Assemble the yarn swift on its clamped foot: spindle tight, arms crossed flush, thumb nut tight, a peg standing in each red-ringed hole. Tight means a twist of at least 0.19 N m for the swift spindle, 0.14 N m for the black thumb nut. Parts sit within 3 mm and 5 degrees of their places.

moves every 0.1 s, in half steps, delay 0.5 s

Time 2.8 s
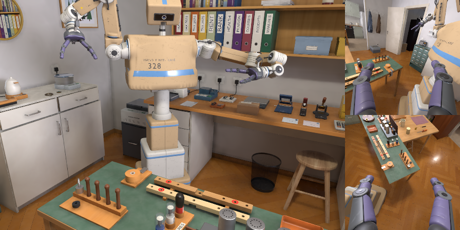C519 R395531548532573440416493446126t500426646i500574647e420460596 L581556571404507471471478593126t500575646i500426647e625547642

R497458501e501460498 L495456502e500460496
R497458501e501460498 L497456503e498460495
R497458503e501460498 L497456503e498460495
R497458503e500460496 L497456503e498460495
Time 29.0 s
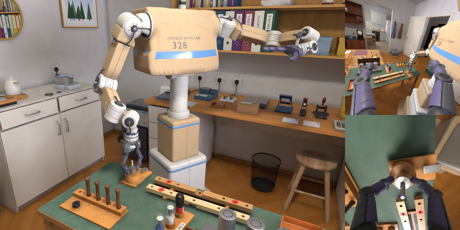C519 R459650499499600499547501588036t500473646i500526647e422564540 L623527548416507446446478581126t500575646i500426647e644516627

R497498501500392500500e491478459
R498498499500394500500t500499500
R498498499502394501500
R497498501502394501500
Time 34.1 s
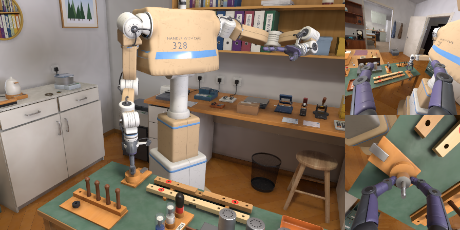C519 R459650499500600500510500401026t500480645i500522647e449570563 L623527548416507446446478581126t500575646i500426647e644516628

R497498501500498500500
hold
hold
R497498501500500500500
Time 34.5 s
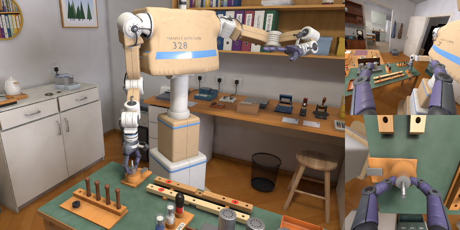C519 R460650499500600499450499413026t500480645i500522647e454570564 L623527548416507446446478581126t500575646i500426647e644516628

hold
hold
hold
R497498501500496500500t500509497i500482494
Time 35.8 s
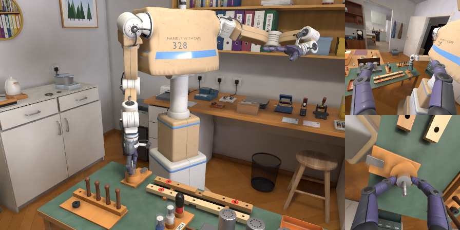C519 R459650500499600500496499400031t500478646i500526647e451570564 L623527548416507446446478581126t500575646i500426647e644516628

R498498499500382500500
R498500499502384501500
R498500499503384499500t500499501
R497498501503384499500
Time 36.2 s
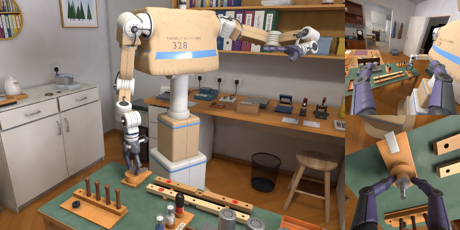C519 R460650499499600499581500441035t500475646i500527647e442570559 L623527548416507446446478581126t500575646i500426647e644516627

R497498501501384498500t500499500
R497500501500384500500
R497500501502382501500e462476441
R498498499502382501500
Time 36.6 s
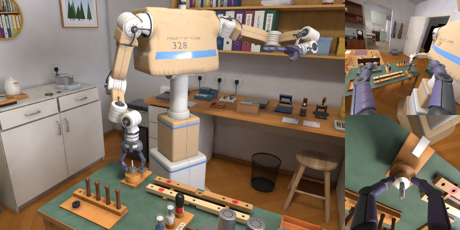C519 R460650499499600499597501525036t500474646i500527647e431568550 L623527548416507446446478581126t500575646i500426647e644516627

R498498499503384499500
R497498501501384498500e477474450
R497498501501386498500
R499498502500382500500
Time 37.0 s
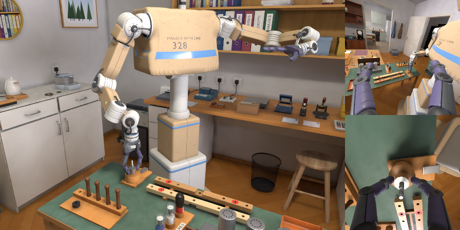C519 R460650499499600499543501590037t500473646i500527647e421563538 L623527548416507446446478581126t500575646i500426647e644516627

R498498499500384500500e493478458
R498498499500382500500
R499498502500384500500
R497498501502392501500
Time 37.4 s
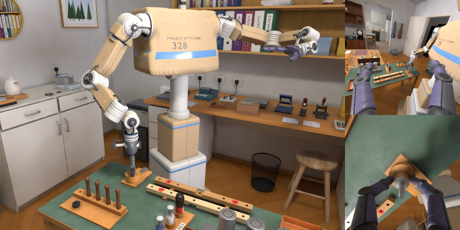C519 R460650499500600499458500591037t500473646i500527647e416557527 L623527548416507446446478581126t500575646i500426647e644516627

R497498501502430501500
hold
hold
hold
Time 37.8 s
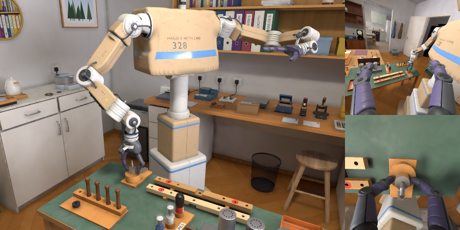C519 R460650499500600499404500527037t500473646i500527647e414552519 L623527548416507446446478581126t500575646i500426647e644516628

Rt500504500i500494500
R500498500
R500498500500504500500t500504500i500494500
R499498502500510500500t500504500i500494499
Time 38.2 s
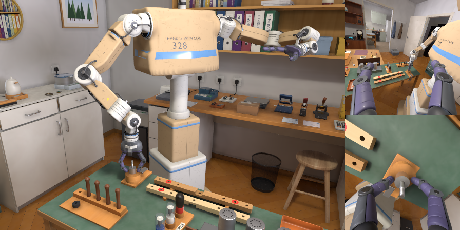C519 R459650499499600500400499497037t500473646i500527647e414551516 L623527548416507446446478581126t500575646i500426647e644516628

R499498502499522497500t500505500i500499499e499506513
R497498501499540497500t500504499i500492498
R497498501500572500500t500508497i500484494
R497498501500598500500
R498498499500610500500t500505498i500491497e506524537
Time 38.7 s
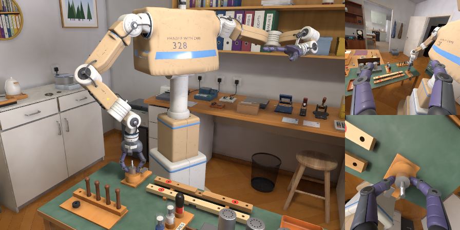C519 R460650499499600500400499500029t500477646i500522647e414551516 L623527548416507446446478581126t500575646i500426647e644516628

R498498499500614500500t500506498i500490497
R498498499500616500500t500508497i500488496
R497498501500616500500t500509497i500486496e517524544
R497498501499612502500t500510497i500484495
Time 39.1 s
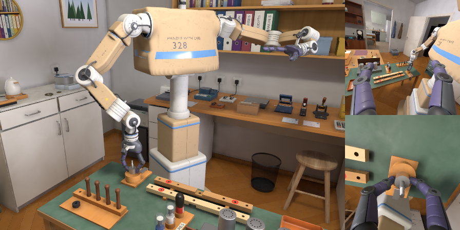C519 R460650499500600500412500548027t500477646i500521646e414553520 L623527548416507446446478581126t500575646i500426647e644516628

R496498500499612502500t500512496i500483494
R496498500498614499500t500513496i500481493e528528553
R497498503498614499500
R497498503500612500500
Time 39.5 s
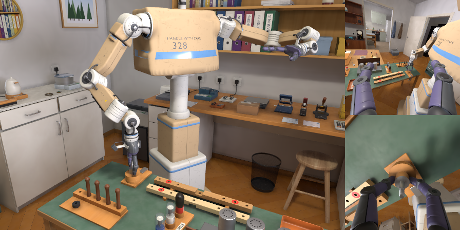C519 R460650499501600500478500598027t500477646i500521646e417559530 L623527548416507446446478581126t500575646i500426647e644516627

R497498503500614500500t500513495e549522555
R496498505500612500500
R496498505500614500500
R498498506499612502500
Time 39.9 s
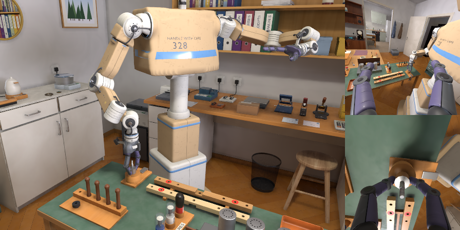C519 R460650499501600500549500587026t500478646i500520647e421563537 L623527548416507446446478581126t500575646i500426647e644516628

R498498506499614502500
R498498506500614500500
R500498506500616500500
R500498504500614500500
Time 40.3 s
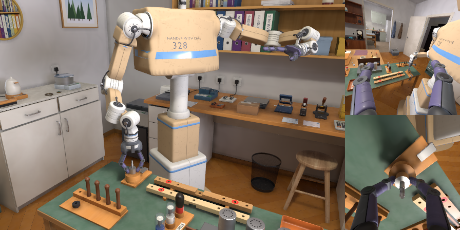C519 R460650499501600500599499510026t500478646i500521647e433568551 L623527548416507446446478581126t500575646i500426647e644516628

R500498504500612500500
R502498505500610500500
R503498503500614500500
R501498503500614500500t500510496
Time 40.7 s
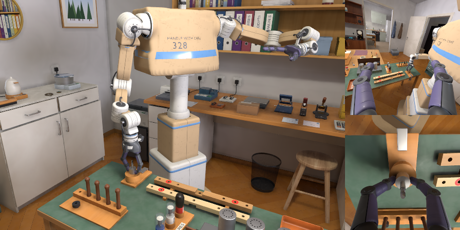C519 R459650499500600500573500431026t500479645i500521647e443570559 L623527548416507446446478581126t500575646i500426647e644516628

R502498501500608500500
R502498501500564500500
R502496501499524502500i500479492
hold
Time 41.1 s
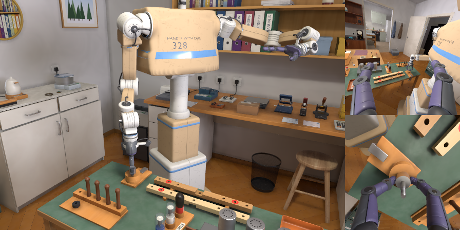C519 R459651499500600500508500400026t500479645i500522647e449570563 L623527548416507446446478581126t500575646i500426647e644516628

hold
R497498501500500500500
hold
hold
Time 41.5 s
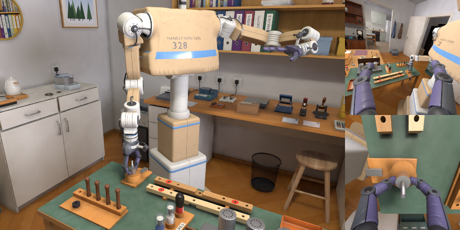C519 R459651499500600500448500415026t500479645i500522647e455570564 L623527548416507446446478581126t500575646i500426647e644516628

hold
R502498501501494498500t500509497i500482494
R503496499501484498500t500504499i500492498
R503496499500446500500t500499500i500501500
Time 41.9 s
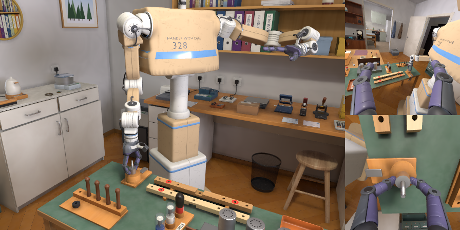C519 R459651499499600500447499415025t500479645i500521646e454570564 L623527548416507446446478581126t500575646i500426647e644516628

R503498499498402499500t500497500i500502500
R503498499498382499500t500496500i500503500
R501498498500378500500t500497500
R498498499503382499500t500499500
R498498499503382499500
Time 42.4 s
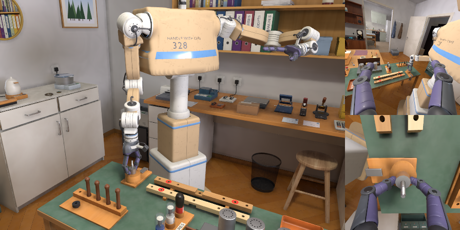C519 R459650499500600500454500411027t500479645i500522647e453570564 L623527548416507446446478581126t500575646i500426647e644516628

R498498499501384498500t500499501
R498498499501384498500t500498501
R500498500501382498500
R500500500500384500500
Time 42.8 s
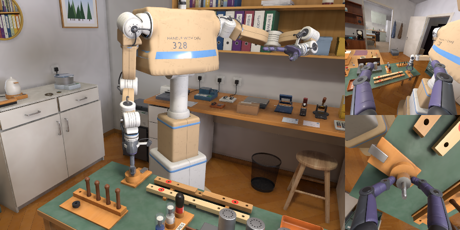C519 R460650499499600499527499404034t500475645i500526647e447570562 L623527548416507446446478581126t500575646i500426647e644516627

R497500501500382500500
R497498501503382499500
R497498501503386499500
R498500499500384500500
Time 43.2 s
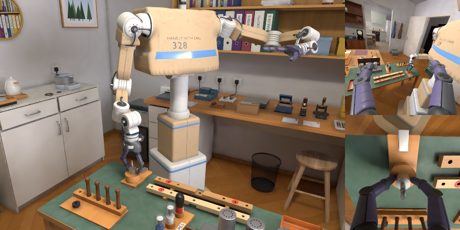C519 R460650499499600499595500470035t500474646i500526647e437569555 L623527548416507446446478581126t500575646i500426647e644516627

R497500501500382500500e462474441
R497498501503384499500
R498498499503382499500
R498498499500382500500e481476451
